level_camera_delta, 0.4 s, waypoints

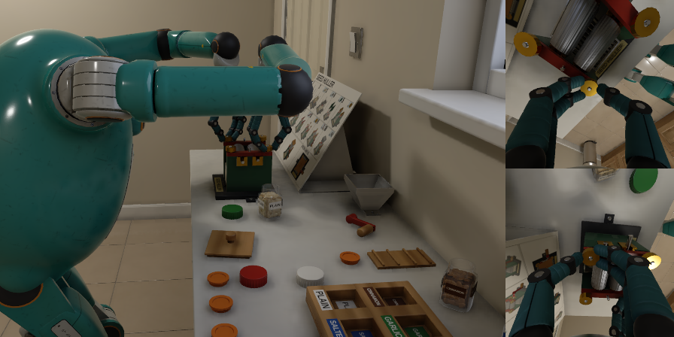R 46 331 1188, -2 100 2, -96 -2 -27, 15, tips 0 -17 145, 12 14 145, -12 16 146. L -63 330 1276, 2 100 -2, -74 0 -67, 15, tips 0 18 145, 12 -15 146, -12 -13 145. Base. Camera 1284, 1 32 95, 100 -2 0

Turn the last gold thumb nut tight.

R498500501499559502499t500499500i500501501m500500500 L502500500501560498499t500501500i500499500m500499500 B500500500
